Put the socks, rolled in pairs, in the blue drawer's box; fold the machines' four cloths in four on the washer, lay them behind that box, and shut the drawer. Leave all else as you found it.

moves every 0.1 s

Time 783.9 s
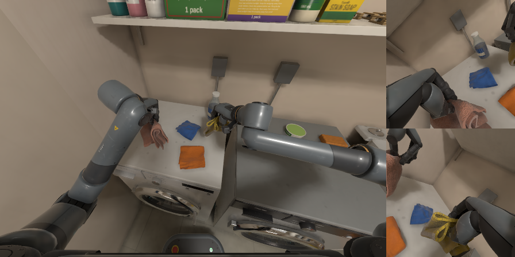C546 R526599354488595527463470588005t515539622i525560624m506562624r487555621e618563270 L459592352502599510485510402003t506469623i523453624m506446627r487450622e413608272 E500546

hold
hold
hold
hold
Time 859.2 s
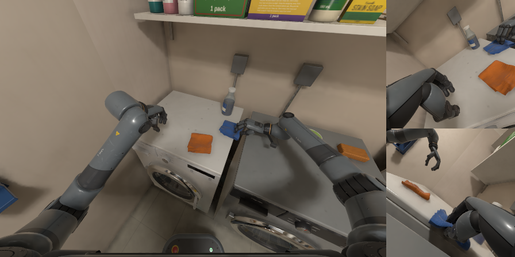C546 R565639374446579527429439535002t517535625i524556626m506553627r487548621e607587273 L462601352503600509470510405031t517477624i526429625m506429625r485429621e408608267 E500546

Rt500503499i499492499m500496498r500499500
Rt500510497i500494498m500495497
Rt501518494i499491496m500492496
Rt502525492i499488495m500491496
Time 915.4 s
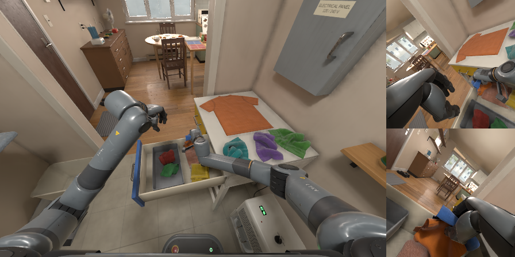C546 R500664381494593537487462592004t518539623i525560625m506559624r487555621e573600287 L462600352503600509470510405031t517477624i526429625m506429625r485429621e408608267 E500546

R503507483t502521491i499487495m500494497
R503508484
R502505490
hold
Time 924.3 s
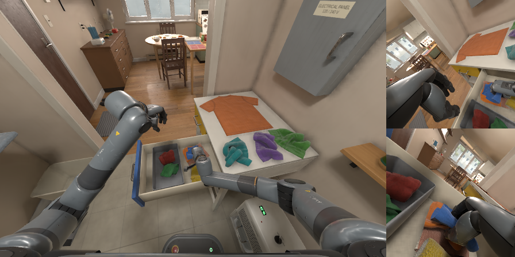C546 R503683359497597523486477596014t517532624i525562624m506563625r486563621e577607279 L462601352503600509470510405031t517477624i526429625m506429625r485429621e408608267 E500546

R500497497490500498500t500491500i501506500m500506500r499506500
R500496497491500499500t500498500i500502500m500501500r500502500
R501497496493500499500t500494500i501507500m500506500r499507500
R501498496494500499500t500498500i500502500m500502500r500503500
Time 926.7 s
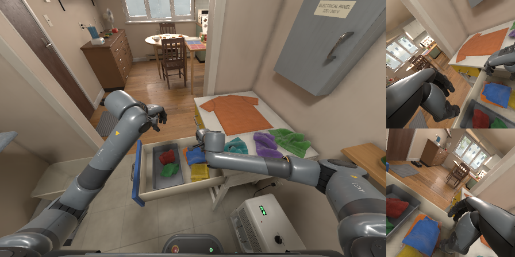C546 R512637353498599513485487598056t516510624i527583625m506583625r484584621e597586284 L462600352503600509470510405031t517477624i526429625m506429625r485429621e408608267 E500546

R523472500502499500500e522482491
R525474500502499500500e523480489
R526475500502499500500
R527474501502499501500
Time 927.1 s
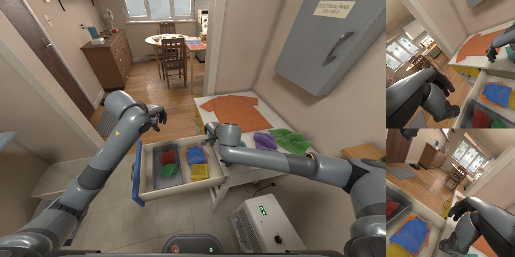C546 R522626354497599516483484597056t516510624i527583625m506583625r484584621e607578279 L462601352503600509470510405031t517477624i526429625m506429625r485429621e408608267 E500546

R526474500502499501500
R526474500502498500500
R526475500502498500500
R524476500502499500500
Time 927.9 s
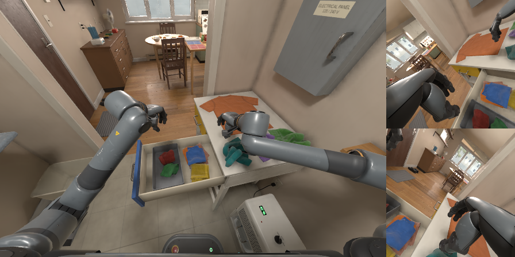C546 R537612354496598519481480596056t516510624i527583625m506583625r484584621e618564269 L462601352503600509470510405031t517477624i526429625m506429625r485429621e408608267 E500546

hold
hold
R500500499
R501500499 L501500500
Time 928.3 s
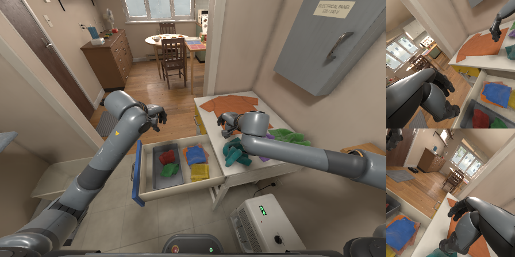C546 R537612354496598519481480596056t516510624i527583625m506583625r484584621e618565269 L462601352503600509470510405031t517477624i526429625m506429625r485429621e408608267 E500546

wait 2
L500500500
hold
L492504497501502499500t500495500i500505500m500505500r501506500
L480511491503504499500
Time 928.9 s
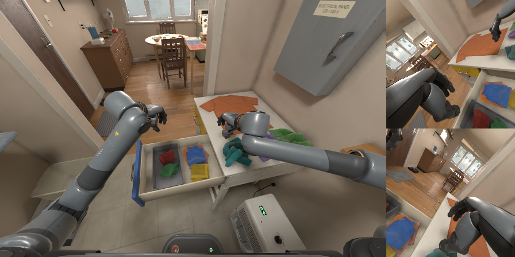C546 R537612354496598519481480596056t516510624i527583625m506583625r484584621e618564268 L461601352504599510469510405030t517476624i526430625m506430625r485430621e407608265 E500546

R499500500 L470517486505505498500t500495500i500505500m500506500r501506500
L467518485505506497500t500495500i500504500m500504500r500504500
L467518485505507498500t500496499m500502499
L469518486505507498500t500499500m500502500
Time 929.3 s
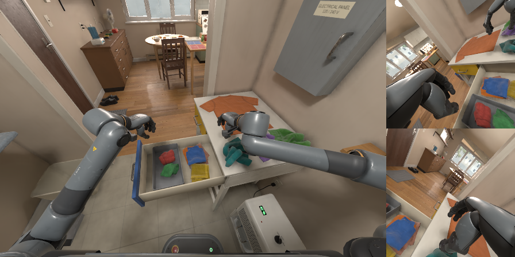C546 R537612354496598520481480596056t516510624i527583625m506583625r484584621e618564269 L448609346508598517461518410017t517470624i525436625m506436625r486437621e401611246 E500546

R501500500 L470519487505506498500t500496499i500502499m500502499
L469519487504506498500t500492498i500505498m500503499
L469519487504506498500t499500500i500501500m500499500
L469519487505506498500i500499501m500499501
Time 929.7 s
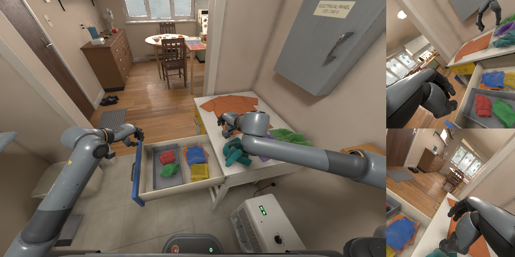C546 R537612354496598519481480596056t516510624i527583625m506583625r484584621e618564269 L434617340513597523453526416009t517465622i525440623m506438624r486437621e398610229 E500546

L470521487505506497500t500500501i500501501m500503501r501506500e501497471
L472523488504506497500i500504500e502498476
Re501496500 L473525490504506497500t500496500i500505500m500505500r501506499e502497481
L473526490504506497500t500496500i500505500m500506500r501506499e502497485
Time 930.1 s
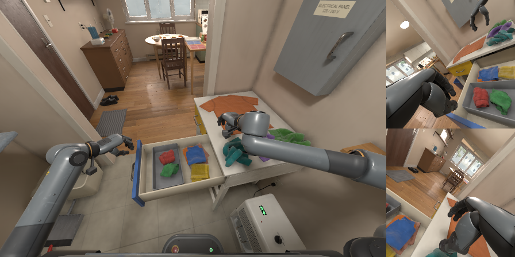C546 R537612354496598519481480596056t516510624i527583625m506583625r484584621e618564269 L422627335520594528447534422007t517465623i525441624m506441625r487443621e398609218 E500546

R500500500 L474526490504506497500i500504500m500505500r501506500
L474526490504506497500t500497500i500505500m500506500
R500500500 L474526490504506497500t500496500i500505500
L474526490504505497500
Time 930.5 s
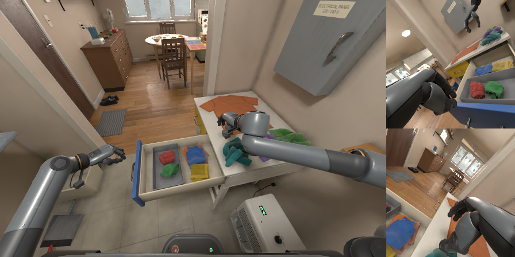C546 R537612354496598520481480596056t516510624i527583625m506583625r484584621e618563269 L410638331527591532442542430000t517461623i524447625m506448625r487448621e399608214 E500546

L475527491504505497500t500496501
L478528492504506497500t500497499i500503499m500502499
L483530494503506498500t501490496i499507497m500503498
L489533496502505498500t501494498i500504499m500502499
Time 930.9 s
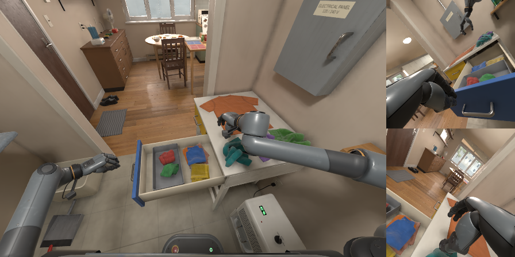C546 R537612354496598520481480596056t516510624i527583625m506583625r484584621e618564269 L401651328534588534439548437000t517459623i524448625m506449624r487449621e401610217 E500546

R501500500 L493535498502504498500t501496499
L496536499502504498500
L498536500502504498500t501497499i500503499m500501500
L498537500502504498500
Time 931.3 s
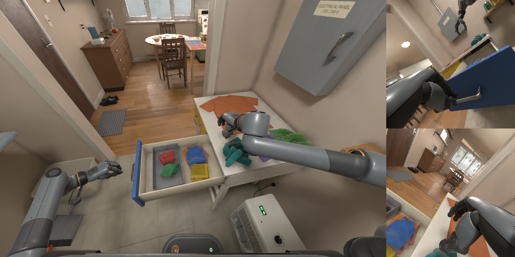C546 R537612354496598520481480596056t516510624i527583625m506583625r484584621e618563269 L399667327539585535437553443000t517459624i524448625m506449625r487449621e403613225 E500546

L498537500502504498500
L498537499502504498500
L499529499501504499500
L500514500
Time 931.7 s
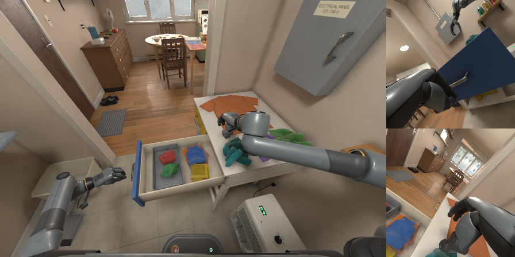C546 R537612354496598519481480596056t516510624i527583625m506583625r484584621e618563269 L399682327545582535435557449000t517460624i524448625m506449625r487449621e404614238 E500546

R499500500 L499503499
hold
L500499499500499500500
hold
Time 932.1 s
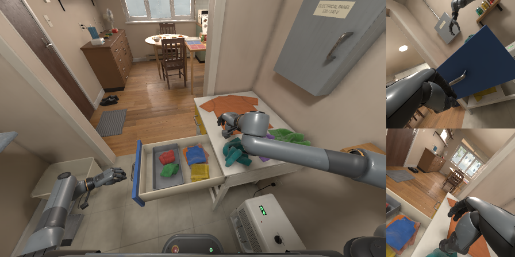C546 R537612354496598520481480596056t516510624i527583625m506583625r484584621e618564269 L398682327544583535435556449000t517460624i524448625m506449625r487449621e404614238 E500546

L500500500
hold
hold
R501500499
hold
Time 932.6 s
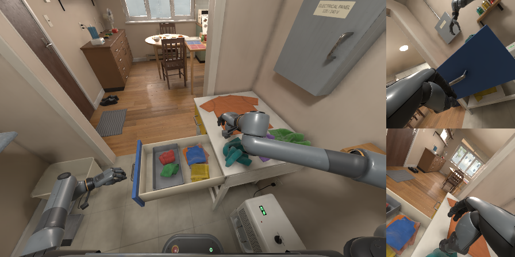C546 R537612354496598519481480596056t516510624i527583625m506583625r484584621e618564269 L398682327544583535435556449000t517460624i524448625m506449625r487449621e404614238 E500546

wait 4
L501500500
hold
L500500500t500497499i500502499
hold
hold
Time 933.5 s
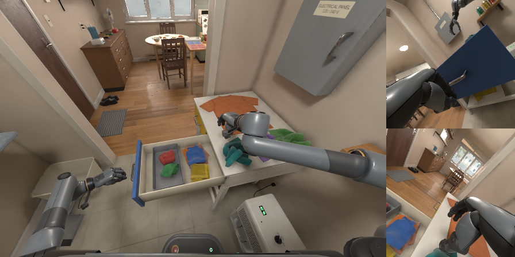C546 R537612354496598519481480596056t516510624i527583625m506583625r484584621e618564269 L398682327544583535435556449000t516460624i524448625m506450624r487449621e404614238 E500546

Lm500501499
Lt501496499i500503499
hold
L503500501
L509501502
L513502502
L513502503
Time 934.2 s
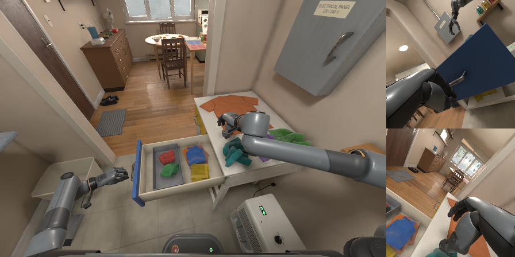C546 R537612354496598519481480596056t516510624i527583625m506583625r484584621e618564269 L402683328544583535435556449000t516459624i524448625m506450624r487449621e405615237 E500546

L512501503
L510501502
L509501502
L509500502500501500500
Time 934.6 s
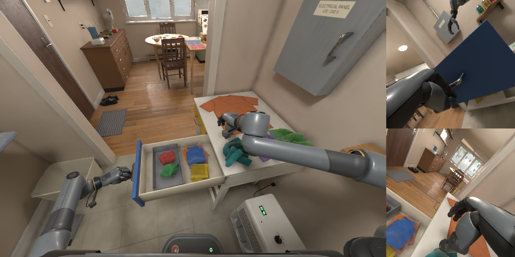C546 R537612354496598519481480596056t516510624i527583625m506583625r484584621e618564269 L406683329544583535435556449000t516459624i524448625m506450624r487449621e407617236 E500546

L510500502i500502499
L513500502
L518500503t501496499
L521500503500501500500t501496498
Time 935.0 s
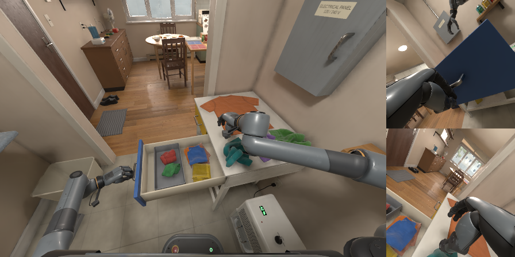C546 R537612354497598519481480596056t516510624i527583625m506583625r484584621e619564269 L410683330544583535435556449000t516461624i524451624m506451624r487449621e409617235 E500546

L523500504
R502500500 L525500504500502500500i500499500
L526500505
R501500500 L527500505500502500500
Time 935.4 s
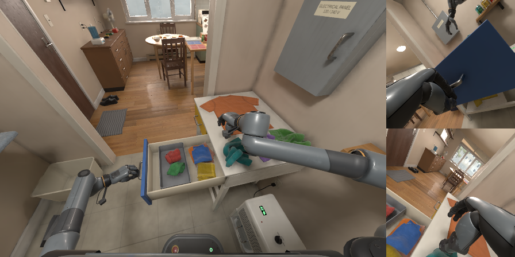C546 R537612354496598520481480596056t516510624i527583625m506583625r484584621e619563269 L418683332545582534435557450000t516461623i524451623m506452623r487449621e412619234 E500546

L528500505t500496499
L529500505i500498501e506503497
L524500504
L515500502
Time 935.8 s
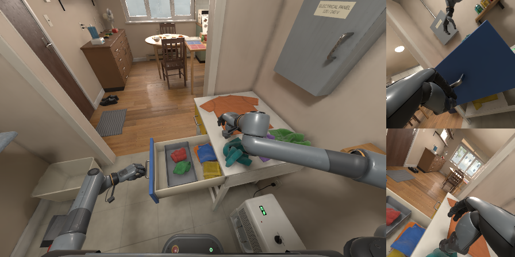C546 R537612354496598519481480596056t516510624i527583625m506583625r484584621e619564269 L427683333545582534435557450000t516461623i524451624m506452623r487449621e414620233 E500546

hold
L506500500500502500500i500498500
R501500500
L505500500500501501500
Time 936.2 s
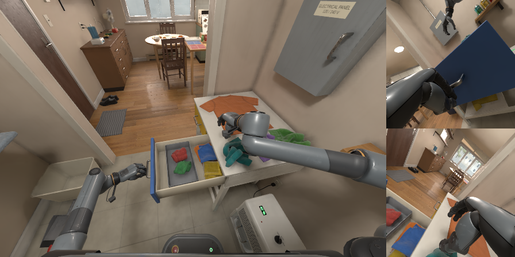C546 R537612354496598519481480596056t516510624i527583625m506583625r484584621e619564269 L427683334546582534434557451000t516461623i524451624m506452623r487449621e415620233 E500546

R501500500
hold
hold
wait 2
L510500501t500497499
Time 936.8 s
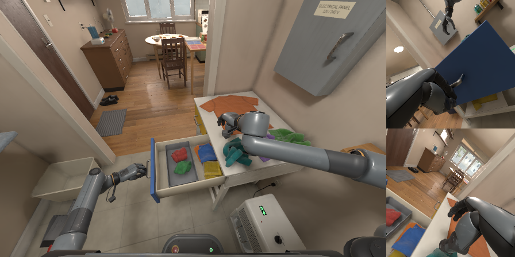C546 R537612354496598519481480596056t516510624i527583625m506583625r484584621e619564269 L427683334545582534434557451000t516461623i524451623m506451623r487449621e415620233 E500546

L515500502500501500500
R502500500 L521500504i500497501
L524500504500502500500
L527500505
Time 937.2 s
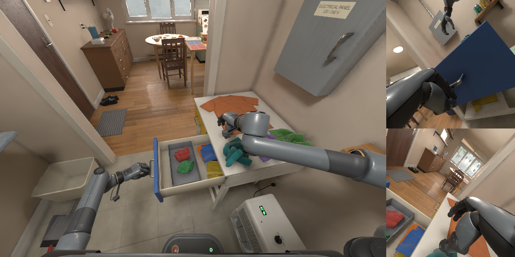C546 R537612354496598520481480596056t516510624i527583625m506583625r484584621e619564269 L433683335546582534434557451000t515462623i524451623m506452623r487449621e416621233 E500546

L529500505
L529500505500501501500
L529500505500502501500
L529500505
